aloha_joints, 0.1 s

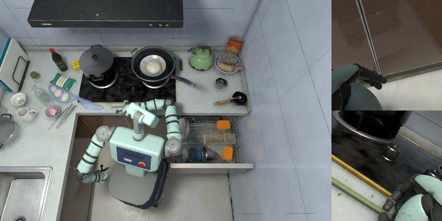R joints 114 7 -81 100 73 -94 143, 403 242 798, -3 31 -95, 96 27 5, 0, tips 15 30 90, 16 46 92, 6 37 57. L joints -51 24 -28 91 92 43 34, -60 329 429, 61 -11 -78, 41 -80 43, 81, tips 13 10 103, 18 -89 104, 3 -89 105. Torso joints 89. Base. Camera -257 -277 2390, 41 11 -91, 27 -96 0
[-0.889, 0.415, -0.484, 1.585, 1.598, 0.752, 0.586, 1.00, 0.013, 0.010, 0.103, 0.018, -0.089, 0.104, 0.003, -0.089, 0.105, 1.998, 0.121, -1.406, 1.744, 1.275, -1.637, 2.488, 0.00, 0.015, 0.030, 0.090, 0.016, 0.046, 0.092, 0.006, 0.037, 0.057, 0.089, 0.000, 0.000, 0.000]

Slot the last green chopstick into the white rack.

[-0.889, 0.415, -0.484, 1.585, 1.597, 0.753, 0.587, 1.00, 0.013, 0.010, 0.103, 0.018, -0.089, 0.104, 0.003, -0.089, 0.105, 2.008, 0.126, -1.400, 1.750, 1.292, -1.650, 2.499, 0.00, 0.015, 0.033, 0.090, 0.016, 0.044, 0.091, 0.006, 0.037, 0.056, 0.089, 0.000, 0.000, 0.000]
